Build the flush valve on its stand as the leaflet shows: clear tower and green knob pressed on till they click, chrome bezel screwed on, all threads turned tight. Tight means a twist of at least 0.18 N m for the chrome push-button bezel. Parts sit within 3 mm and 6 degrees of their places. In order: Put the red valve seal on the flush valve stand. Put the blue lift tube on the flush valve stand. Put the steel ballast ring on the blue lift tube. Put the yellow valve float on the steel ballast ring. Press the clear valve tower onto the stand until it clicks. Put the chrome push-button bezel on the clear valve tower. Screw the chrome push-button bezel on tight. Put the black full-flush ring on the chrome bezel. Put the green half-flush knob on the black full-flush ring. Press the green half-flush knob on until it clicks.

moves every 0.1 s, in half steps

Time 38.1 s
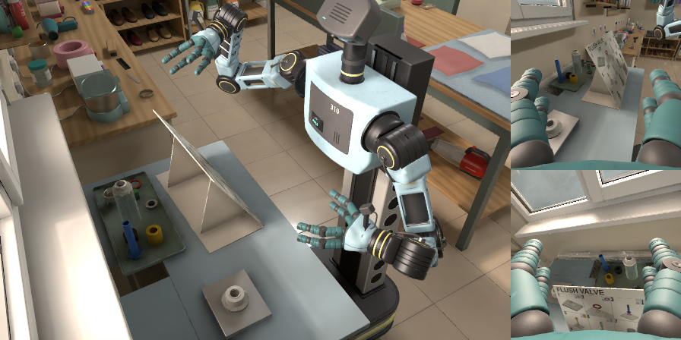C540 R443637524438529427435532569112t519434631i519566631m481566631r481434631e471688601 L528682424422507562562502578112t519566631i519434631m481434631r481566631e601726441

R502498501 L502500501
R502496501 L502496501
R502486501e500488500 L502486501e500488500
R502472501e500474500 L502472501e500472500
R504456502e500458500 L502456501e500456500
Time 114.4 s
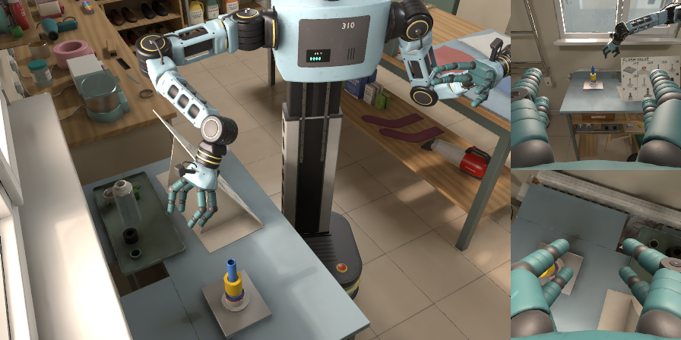C540 R448691438460580456427500568057t519464631i519536631m481536631r481464631e427628520 L620643497412507454454502589112t519566631i519434631m481434631r481566631e634687571

R392496604499524504500
R392500604499524504500
R392506604499524504500
R392510601499524504500
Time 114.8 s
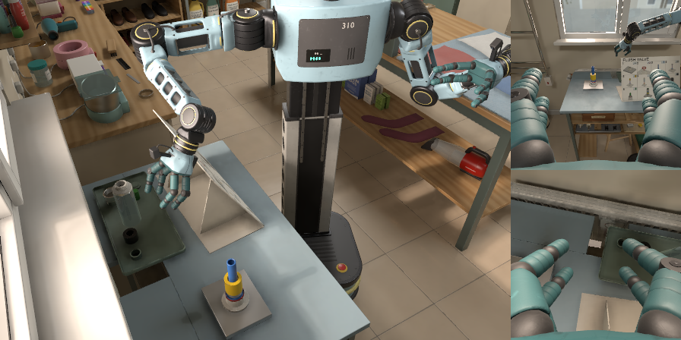C540 R430691454453579460436500577057t519464631i519536631m481536631r481464631e421627538 L620643497412507454454502589112t519566631i519434631m481434631r481566631e634687571

R392512601499524504500
R393514600499524504500e500498606
R395518601499522504500e505498603
R393522600499522504500e509500596
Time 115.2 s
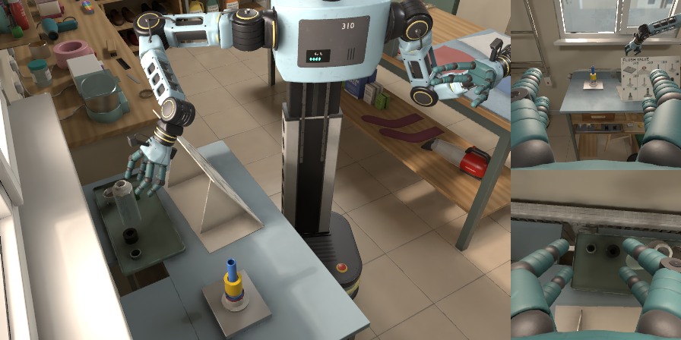C540 R412694470447577466446500584057t519464631i519536631m481536631r481464631e419626556 L620643497412507454454502589112t519566631i519434631m481434631r481566631e634687570

R395528599499522504500e514498586
R398532596499522504500
R406538587499520504500
R419540574499518504500
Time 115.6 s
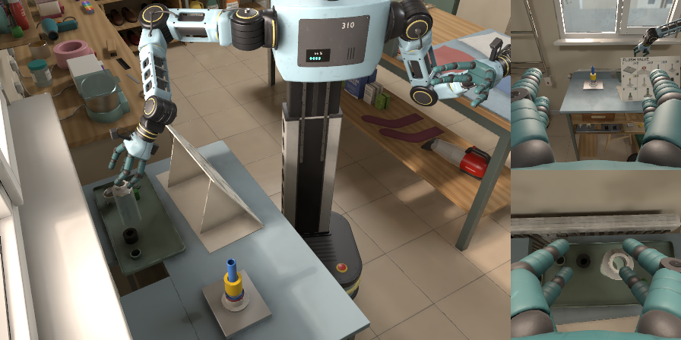C540 R396699484442576471456500590057t519464631i519536631m481536631r481464631e421626569 L620643497412507454454502589112t519566631i519434631m481434631r481566631e634687570

R440540553
R461536534500508503500
R480524517
hold
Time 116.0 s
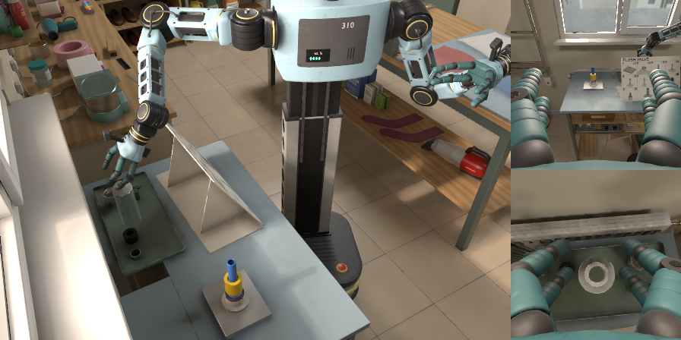C540 R389705490439575474460500592057t519464631i519536631m481536631r481464631e422625571 L619643497412507453453502588112t519566631i519434631m481434631r481566631e634687570

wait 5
R503498500
hold
hold
hold
R504512504t500505500i500495500m500495500r500505500
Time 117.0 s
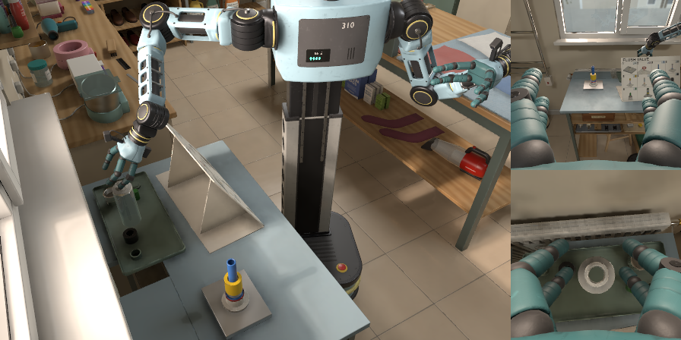C540 R389705490439575474460500592057t519464631i519536631m481536631r481464631e422625570 L620643497412507453453502588112t519566631i519434631m481434631r481566631e634687570

R506526506t500504500
R504536507t500504500r500504500
R503534506t500503500i500495500m500495500r500505500
R501524504t500501500i500499500m500499500r500501500
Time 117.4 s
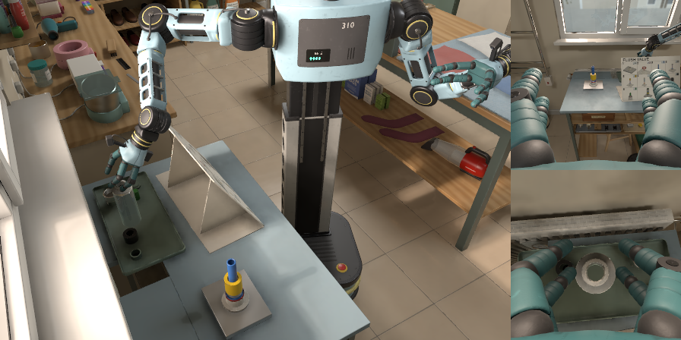C540 R389710491439575474461500592047t519468631i519531631m481531631r481469631e421626568 L620643497412507453453502588112t519566631i519434631m481434631r481566631e634687570

hold
R501504501
Rr500499500
hold
hold
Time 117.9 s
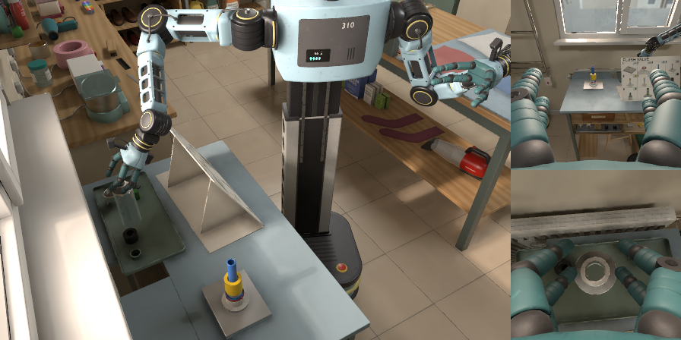C540 R389712491439575474460500592047t519469631i519531631m481531631r481469631e421626567 L620643497412507453453502588112t519566631i519434631m481434631r481566631e634687570

Rt500512500i500488500m500488500r500512500
hold
Rt500503500i500498500m500498500r500502500
Rt500503498i500494498m500494498r500506498
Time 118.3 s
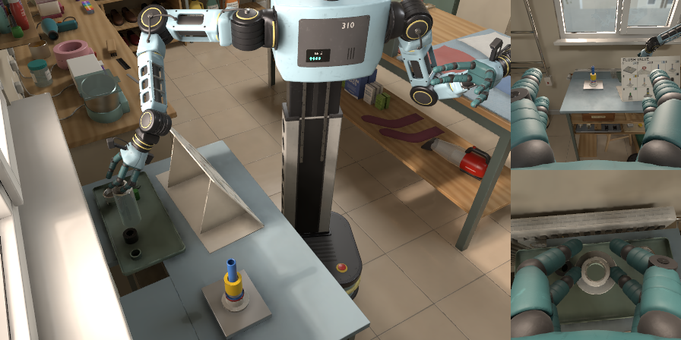C540 R389712491439575474460500592030t519477631i519523631m481524631r481475631e421626567 L620643497412507453453502588112t519566631i519434631m481434631r481566631e634687570

Rt500505498i500490497m500489497r500512497
Rt500508498i500488496m500487496r500514496
hold
Rt500502499
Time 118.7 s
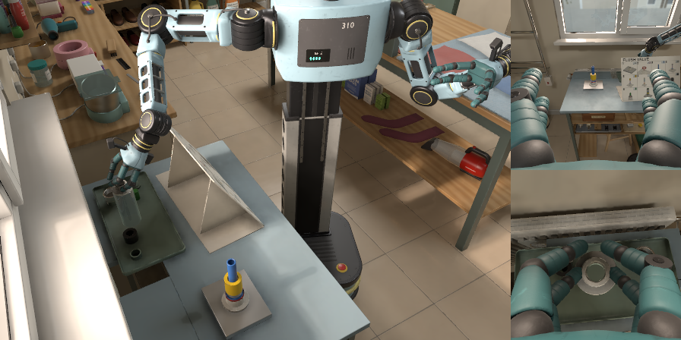C540 R389712491439575474460500592011t519485629i519512627m481523631r481477631e421626567 L620643497412507453453502588112t519566631i519434631m481434631r481566631e634687570

Ri500499500
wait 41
R503490500
R506474497
R518454487500496500500e504498518
R537440471499490499500e504502516
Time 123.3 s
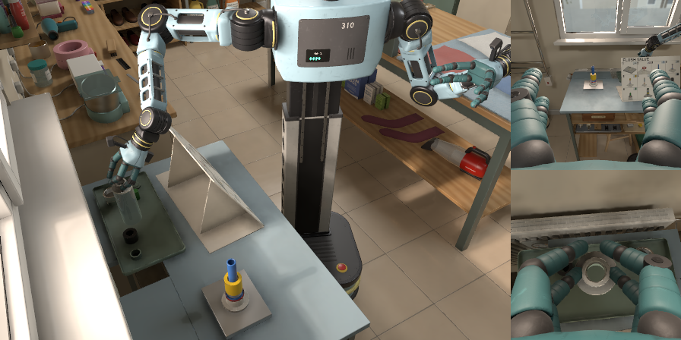C540 R390709490439575474460500592011t519485628i519512628m481523631r481477631e421625568 L619643497412507453453502589112t519566631i519434631m481434631r481566631e634687570

R558430450500482500500
R574426433500478500500
R586426421500476500500
R593430417500474500500
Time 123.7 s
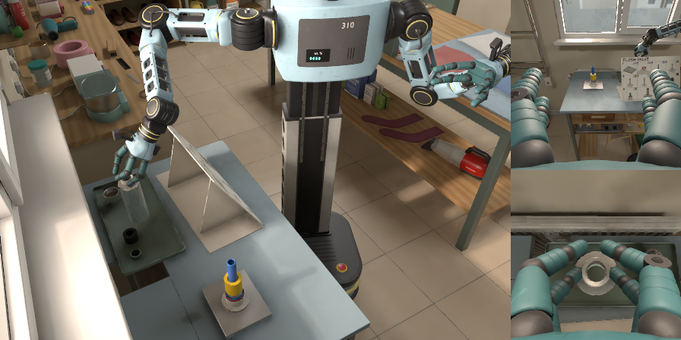C540 R400697481443575468451500587011t519485628i519512628m481523631r481477631e421626568 L620643497412507453453502588112t519566631i519434631m481434631r481566631e634687570

R595434414500474500500
R595436414500474500500
R597438413500476500500
R597440413499476499500
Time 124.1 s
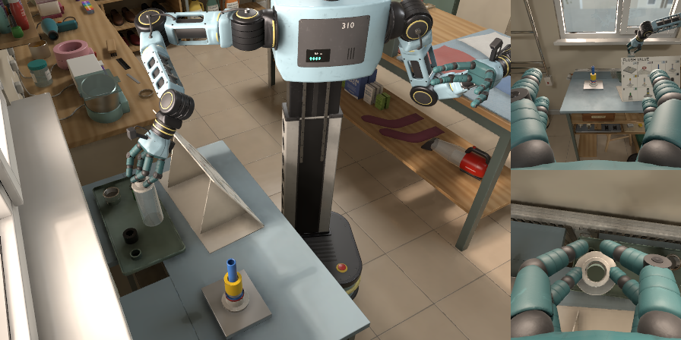C540 R416687466448575460439499579011t519485628i519512628m481523631r481477631e420626558 L620643497412507453453502588112t519566631i519434631m481434631r481566631e634687570

R598442411499476499500
R598444411499478499500
R600444413500478500500
R601446411500480500500
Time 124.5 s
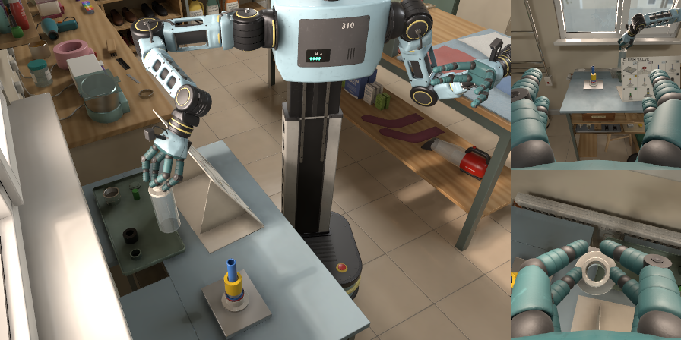C540 R432678452453576454429500571011t519485628i519512628m481523631r481477631e420626543 L620643497412507453453502588112t519566631i519434631m481434631r481566631e634687570

R601448411500480500500
R601450411499482499500e530486392 Le500500500
R601450411497482500500e540480394
R601452411497484500500
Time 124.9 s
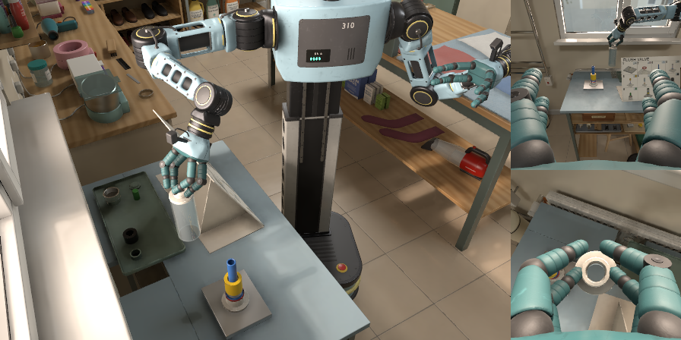C540 R448670437458576450422500563011t519485628i519512628m481523631r481477631e425624526 L620643497412507453453502588112t519566631i519434631m481434631r481566631e634687571

R602456410499484501500
R604460409499484499500
R600468413499486499500
R593476420499488499500
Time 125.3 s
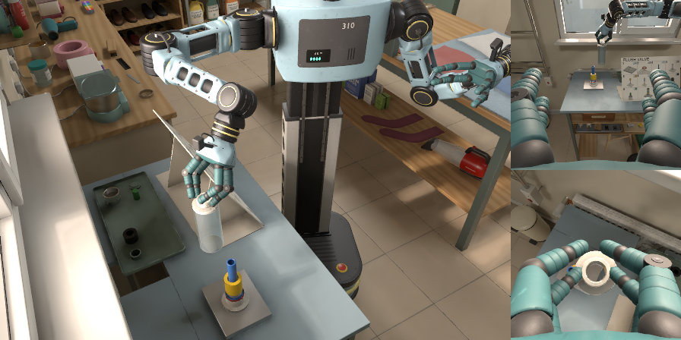C540 R465664422463576446417499556011t519485628i519512628m481523631r481477631e435621509 L620643497412507453453502588112t519566631i519434631m481434631r481566631e634687571

R574490436497492500500
R552504456497494500500
R531512474
hold
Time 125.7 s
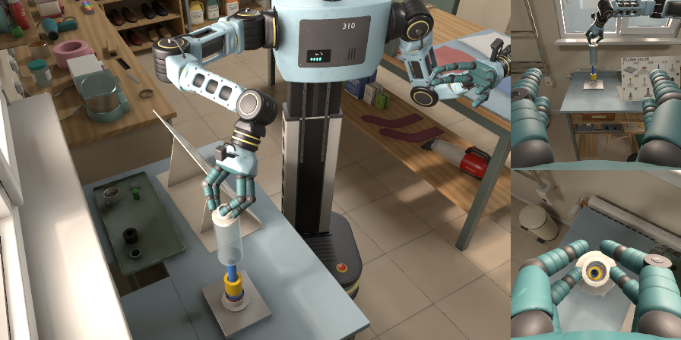C540 R476664413465575445415500553011t519485628i519512628m481523631r481477631e443621500 L620643496412507453453501588112t519566631i519434631m481434631r481566631e634687571

hold
hold
hold
hold
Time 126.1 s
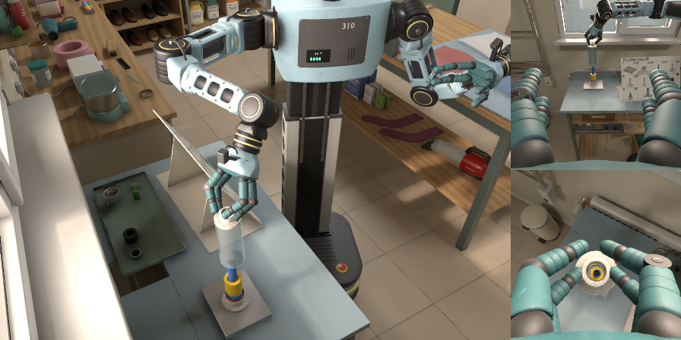C540 R476664412465575444415500553011t519485628i519512628m481523631r481477631e444621500 L620643497412507453453502588112t519566631i519434631m481434631r481566631e634687571

hold
hold
R499498504
hold
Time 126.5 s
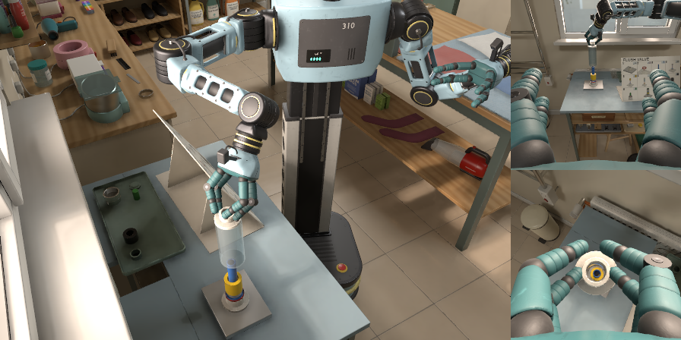C540 R476664412465575444415500553011t519485628i519512628m481523631r481477631e443621500 L620643497412507453453502588112t519566631i519434631m481434631r481566631e634687571

hold
hold
hold
R497514503500500503500
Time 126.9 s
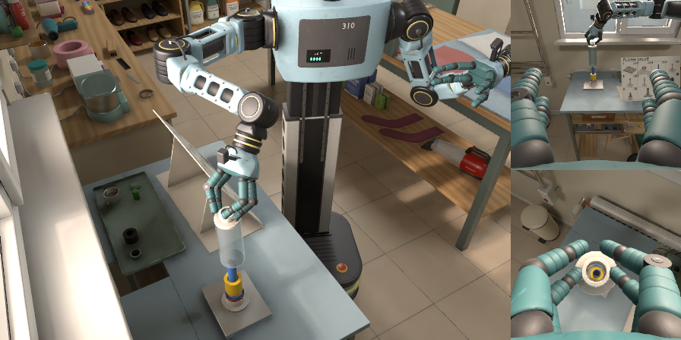C540 R476664413465575444415500553011t519485628i519512628m481523631r481477631e443621500 L620643497412507453453502588112t519566631i519434631m481434631r481566631e634687571

R497534503
R497560503
R499580501499500501500
R500594503
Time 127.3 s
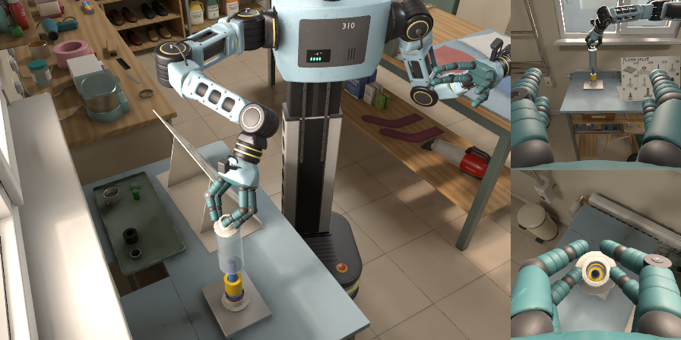C540 R476671413464575444415499553011t519485628i519512628m481523631r481477631e444624500 L620643497412507453453502588112t519566631i519434631m481434631r481566631e634687571

R500598503
R500598503
R500594503
R499578504e511526494
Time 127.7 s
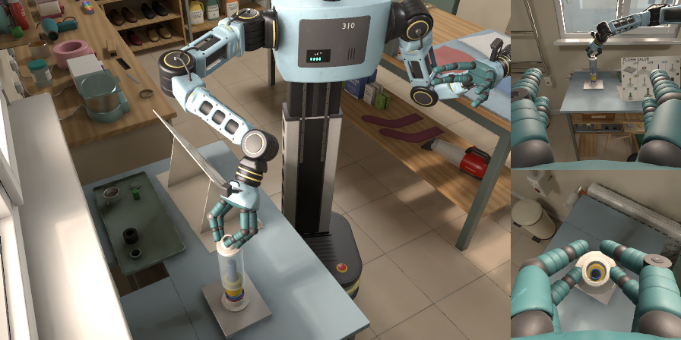C540 R476688412464574444415499553011t519485628i519512628m481523631r481477631e445630499 L620643497412507453453502588112t519566631i519434631m481434631r481566631e634687571

R500558506e510514493
R500534506e506510497
R501516504e504502496
R500502503e503500497
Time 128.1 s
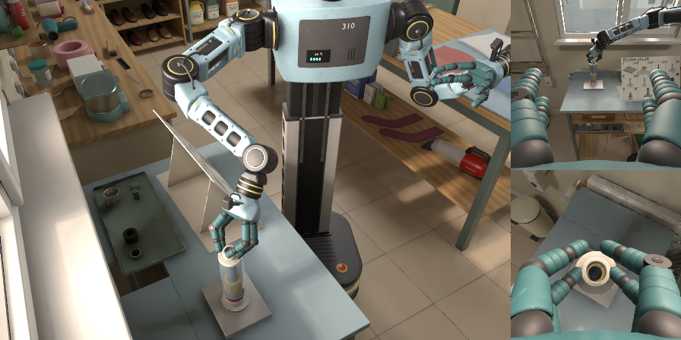C540 R476696413464574444415499553011t519485628i519512628m481523631r481477631e446632498 L620643497412507453453501588112t519566631i519434631m481434631r481566631e634687571

Re503498497
hold
hold
hold
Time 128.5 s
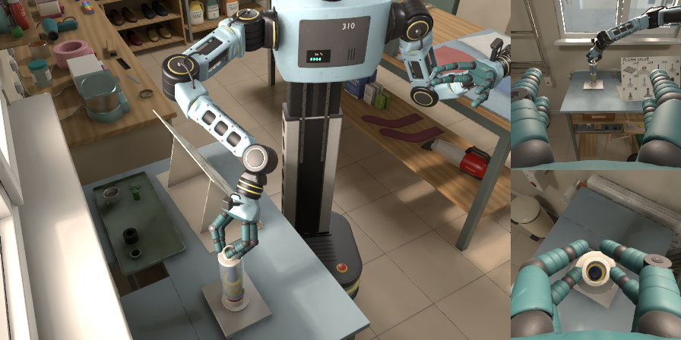C540 R476697413464574444415499553011t519485628i519512628m481523631r481477631e446632498 L620643497412507453453502588112t519566631i519434631m481434631r481566631e634687571

hold
hold
R501506501
R500514500
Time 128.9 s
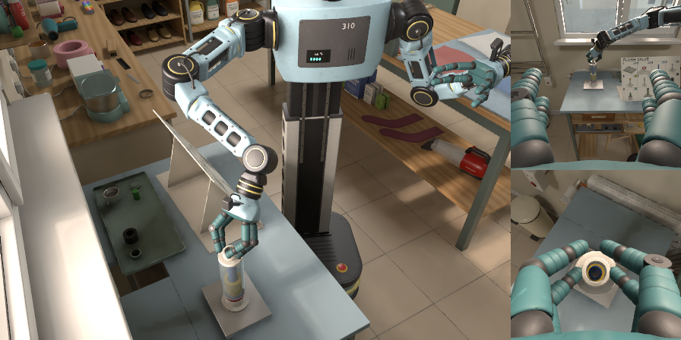C540 R476697413464574444415499553011t519485628i519512628m481523631r481477631e446632498 L620643497412507453453502588112t519566631i519434631m481434631r481566631e634687571

R500520500
R499520501
R500524503
R501528504
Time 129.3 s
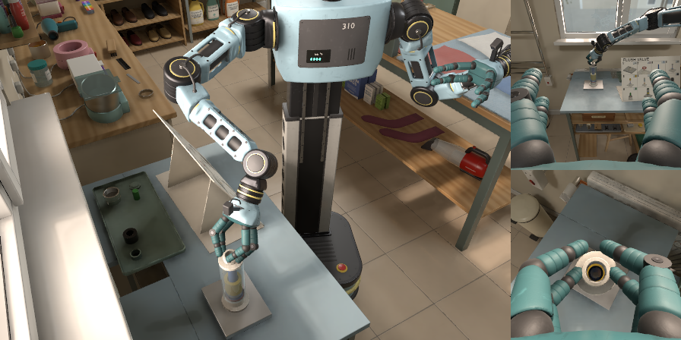C540 R476700412464575444415499553011t519485628i519512628m481523631r481477631e447634497 L620643497412507453453502588112t519566631i519434631m481434631r481566631e634687571

R500528503
R500524503
R500516503
R500508503
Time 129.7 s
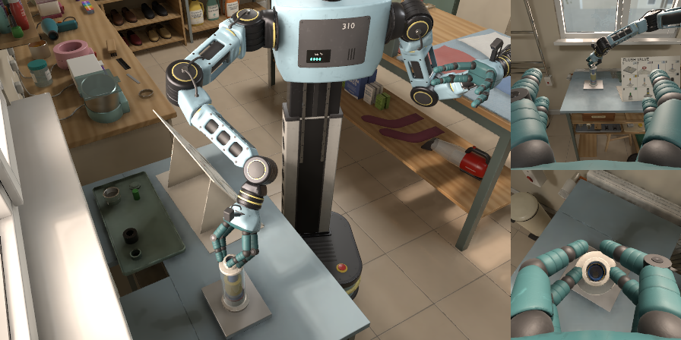C540 R476705412464575444415499553011t519485628i519512628m481523631r481477631e448636497 L620643497412507453453502588112t519566631i519434631m481434631r481566631e634687571

hold
hold
hold
R499504501
R499510501
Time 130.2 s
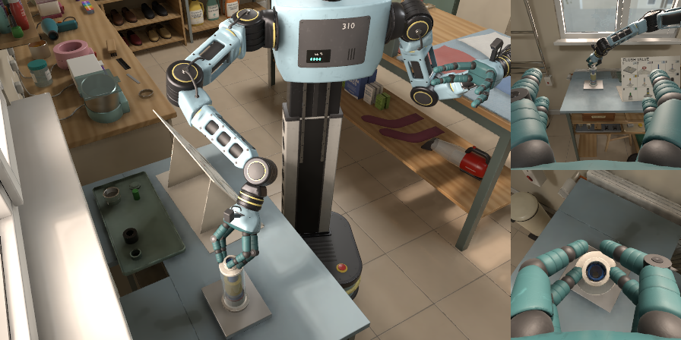C540 R476706412464574444415499553011t519485628i519512628m481522631r481477631e448636497 L620643497412507453453502588112t519566631i519434631m481434631r481566631e634687571

R497516500
R497522500
R496526499
R494530497
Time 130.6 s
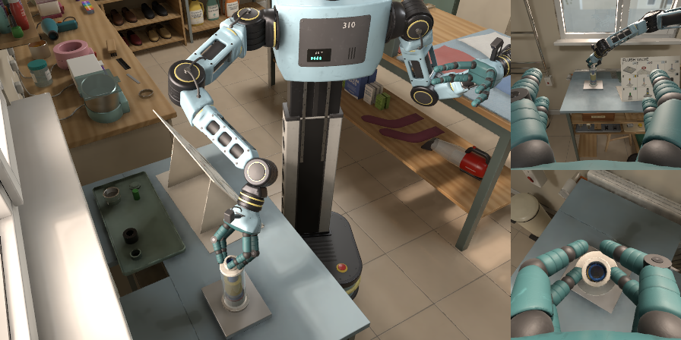C540 R476706412464574443415500553011t519485628i519512628m481523630r481478630e449637497 L620643497412507453453502588112t519566631i519434631m481434631r481566631e634687571

R494530497m500488497
hold
R494520500
R496510501
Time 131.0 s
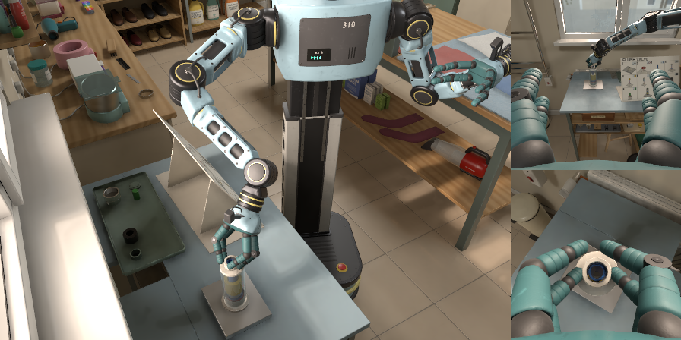C540 R476706412464574443415500553011t519485628i519512628m481523630r481478630e449637496 L620643498412507453453502588112t519566631i519434631m481434631r481566631e634687570

R497502503
R499496504
R499490504
R500488506
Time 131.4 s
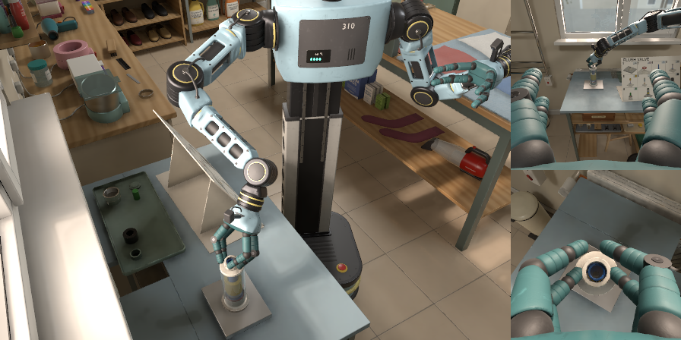C540 R476706412464575444415499553011t519485628i519512628m481523630r481478630e449636497 L620643496412507453453501588112t519566631i519434631m481434631r481566631e634687570

hold
hold
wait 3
Rr500512496
Rt500495501i500505501m500494498r500506498
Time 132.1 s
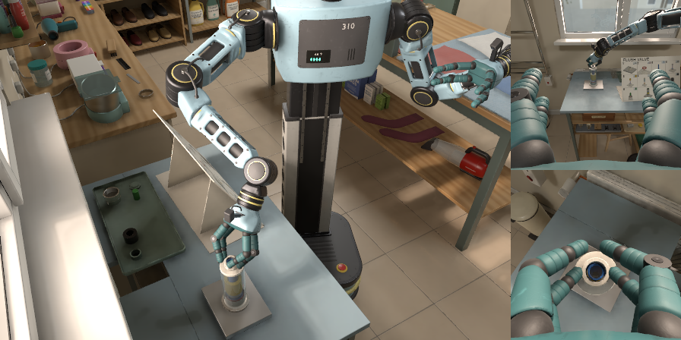C540 R476705412464574444415499553011t519485628i519512628m481522631r481477631e448636497 L620643496412507453453501588112t519566631i519434631m481434631r481566631e634687571

Rt500489502i500514503m500503500r500498500
Rt500487502i500517503m500507500r500493500
Rm500508500r500493500
Rt500495501i500508501m500505500
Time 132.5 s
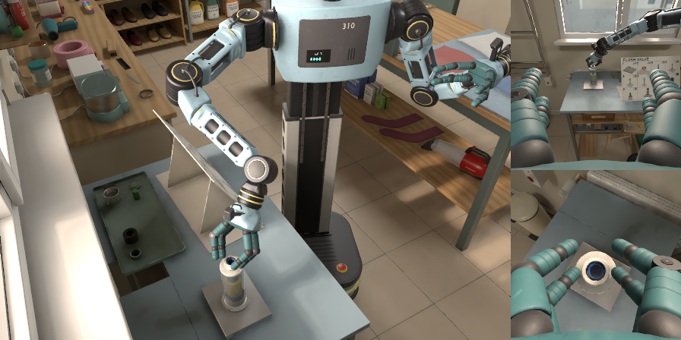C540 R476704413464574444415499553038t519472631i519526631m481528631r481472631e448636497 L620643497412507453453502589112t519566631i519434631m481434631r481566631e634687571

Rr500498500
hold
hold
hold
R494482503501500499500t500495500i500505500m500505500r500495500
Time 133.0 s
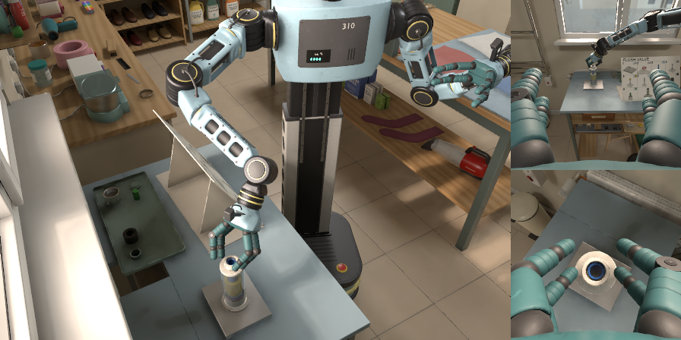C540 R476705413464574444415499553044t519470631i519530631m481530631r481470631e448636497 L620643497412507453453502589112t519566631i519434631m481434631r481566631e634687571

R489466503506500497500
R473454513511504491500
R459454527520508486500
R442462544528512480500
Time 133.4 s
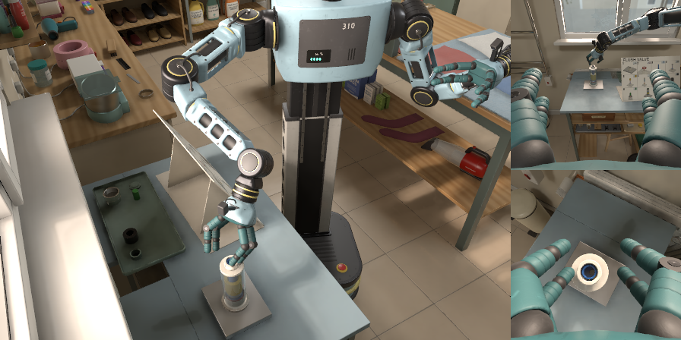C540 R473699414466578448416499554053t519465631i519534631m481534631r481466631e445633499 L620643497412507454453501589112t519566631i519434631m481434631r481566631e634687571

R428472559535516476500
R419486574538518470500
R412496584538522470500
R408504594536522469500
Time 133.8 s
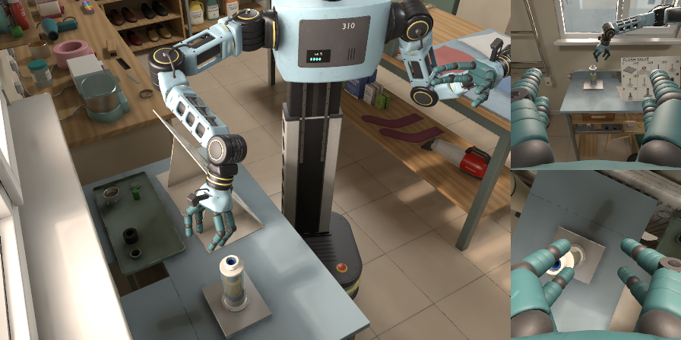C540 R461696425474591467421500562053t519465631i519535631m481535631r481465631e436630507 L620643497412507454454502589112t519566631i519434631m481434631r481566631e634687571

R403512598532524470500
R401518604528524471500
R399522606524526476500
R401526607520526480500
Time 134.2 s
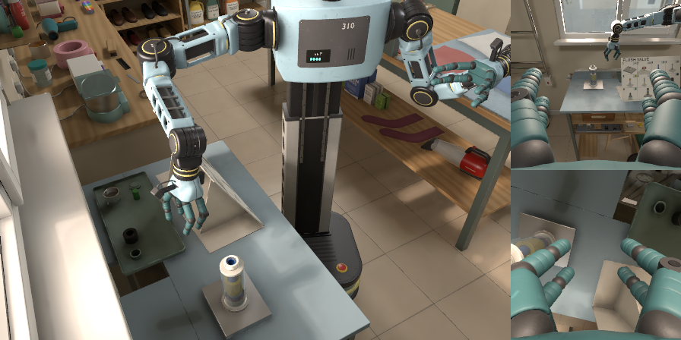C540 R445699441486598486430501571053t519465631i519535631m481535631r481465631e428629519 L620643497412507454454502589112t519566631i519434631m481434631r481566631e634687570

R403528607517526483500
R405532606513524484500
R405534606511524486500
R405536606508524489500
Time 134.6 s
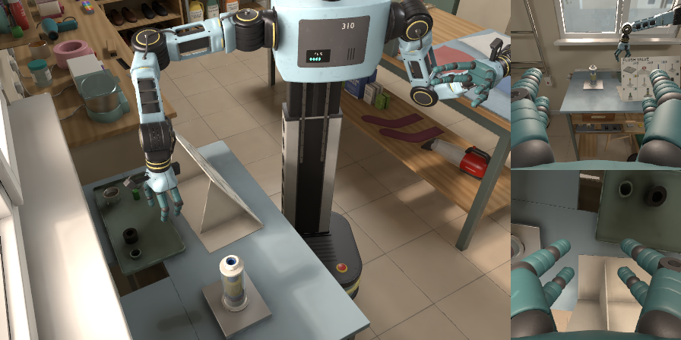C540 R429704457494600495441501581053t519465631i519535631m481535631r481465631e422628533 L620643497412507454454502589112t519566631i519434631m481434631r481566631e634687570

R405536606507524493500
R406538607506524494500
R408540605504524496500
R408542605503524497500
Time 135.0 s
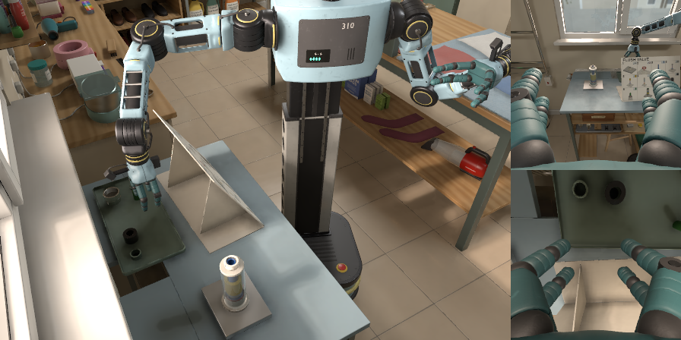C540 R413711474498600499452500588053t519465631i519535631m481535631r481465631e420626545 L620643497412507454454502589112t519566631i519434631m481434631r481566631e634687570

R408542603503524497500
R408544603501524499500e499494547 Le500498500
R409546601501524499500e499496538
R409548601500524500500e500500528
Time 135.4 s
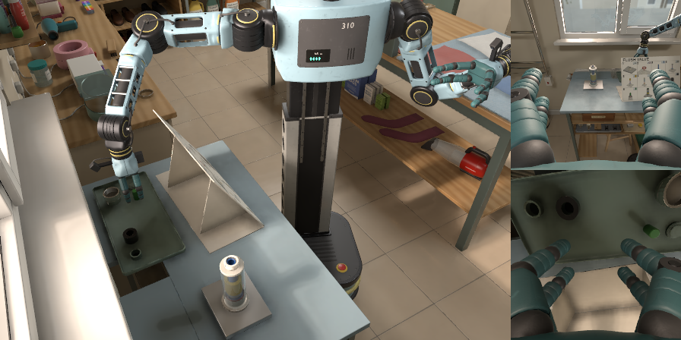C540 R398718490500600500464500593053t519465631i519535631m481535631r481465631e419625553 L620643497412507454454502589112t519566631i519434631m481434631r481566631e634687570

R409550598500524500500e499502516
R408554597500524500500e501506501
R409558593500522500500e500514486 Le501500499
R414558581499520501500e500520466
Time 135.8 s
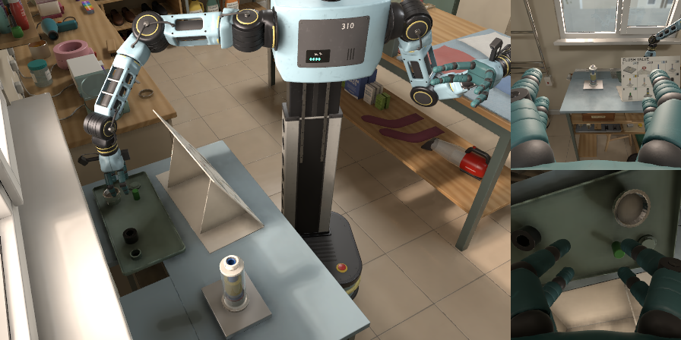C540 R383727505501600500477500597054t519465631i519535631m481535631r481465631e419626554 L620643497412507453453502588112t519566631i519434631m481434631r481566631e634687570

R424556566500516503500
R441546543500512503500
R458536523
R477522509500504503500
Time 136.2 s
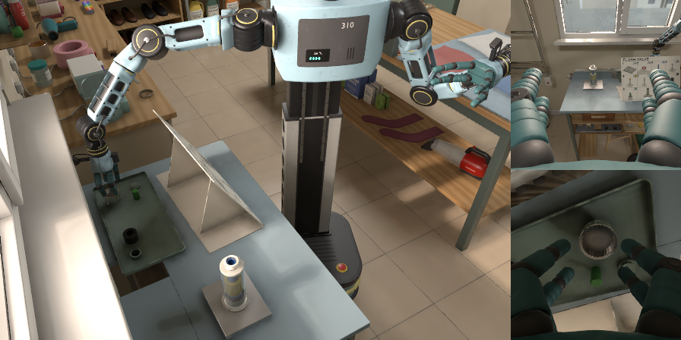C540 R372736514501600500485500599054t519465631i519535631m481535631r481465631e420630545 L619643497412507453453502588112t519566631i519434631m481434631r481566631e634687571

hold
hold
R501500501500500503500
hold
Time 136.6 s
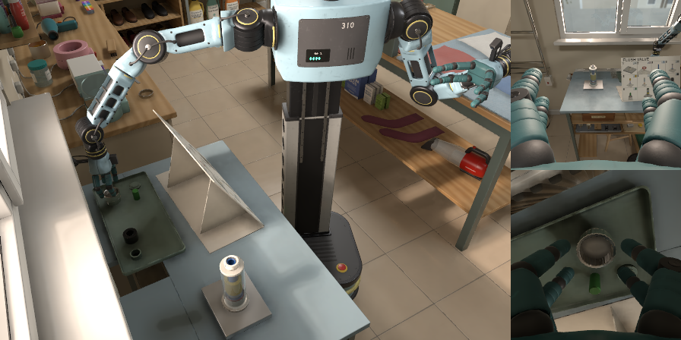C540 R371737514500600500486500599054t519465631i519535631m481535631r481465631e420632543 L619643497412507453453502588112t519566631i519434631m481434631r481566631e634687571

hold
hold
R503514503
R506530503
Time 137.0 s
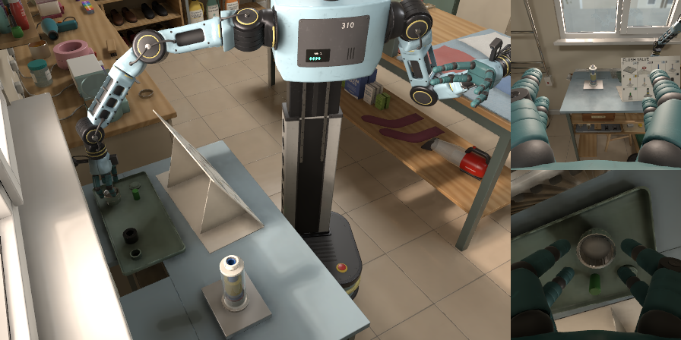C540 R371738514500600500486500599054t519465631i519535631m481535631r481465631e420632543 L619643497412507453453502588112t519566631i519434631m481434631r481566631e634687571

R506540503e510530470
R504540501e510536476
R503528503
hold
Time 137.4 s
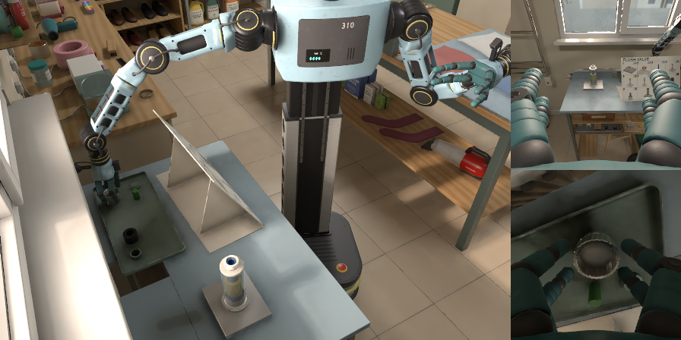C540 R371744514500600500486500599054t519465631i519535631m481535631r481465631e422637539 L619643497412507453453502588112t519566631i519434631m481434631r481566631e634687571

hold
R501500501
hold
hold
hold
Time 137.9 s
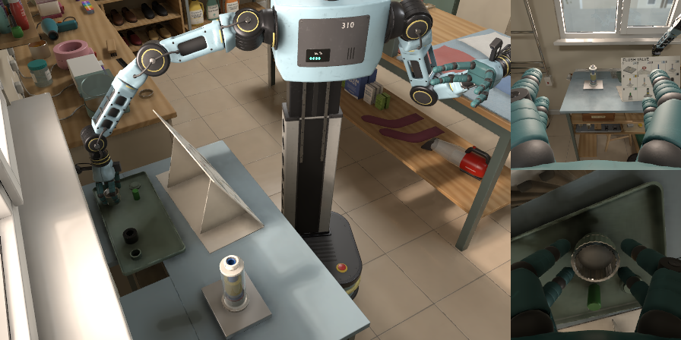C540 R371745514500600500486500599054t519465631i519535631m481535631r481465631e422638538 L619643497412507453453502589112t519566631i519434631m481434631r481566631e634687571

hold
hold
R503498500
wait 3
Rt500506500i500494500m500494500r500506500
Rt500501500i500498500m500498500r500502500
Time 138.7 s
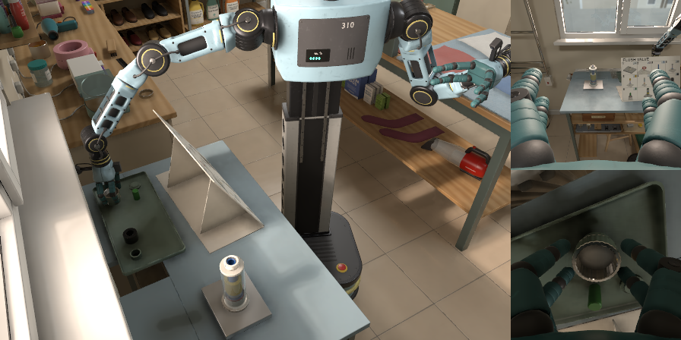C540 R371745514500600500486500599051t519466631i519534631m481534631r481466631e422638538 L619643497412507453453502588112t519566631i519434631m481434631r481566631e634687571

Rt500505499i500492499m500492499r500508499
Rt500505500i500495500m500495500r500505500
Ri500495500
Rt500504500i500496500m500496500r500504500
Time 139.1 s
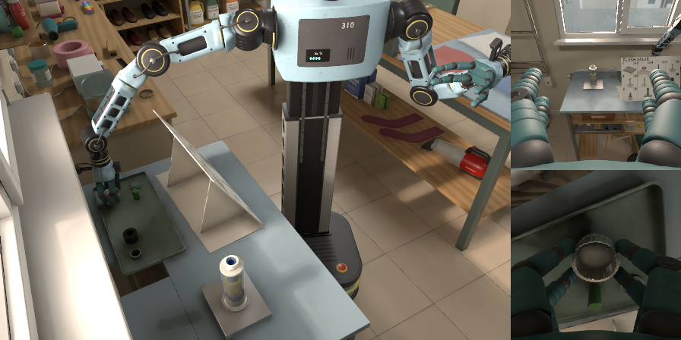C540 R371745514500600500486500599040t519472631i519528631m481527631r481473631e422638538 L619643497412507453453502588112t519566631i519434631m481434631r481566631e634687571

Rt500499500i500501500m500496500r500504500
Rt500502500i500497500m500498500r500502500
Rt500506499i500492499m500493499r500507499
Rm500494499r500506499
R501494501t500505499
R506482500500498500500
R511466494500492500500
